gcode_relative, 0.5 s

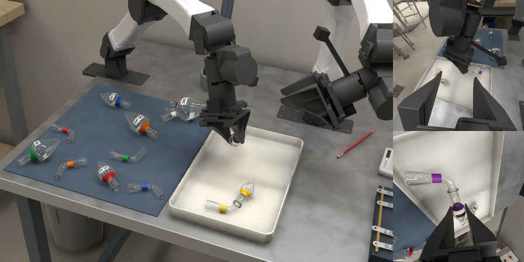R 337 154 76, 25 28 -93, 6 95 30, 28. L 325 248 208, 29 -80 -53, -95 -17 -26, 70. Camera 1228 365 738, -77 -26 -58, -35 94 4

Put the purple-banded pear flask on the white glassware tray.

T1 G91 G1 X1.6 Y1.9 Z-4.2 A-0.2 B3.3 C-5.7 S18.1
T2 G91 G1 X0.2 Y0.3 Z-0.1
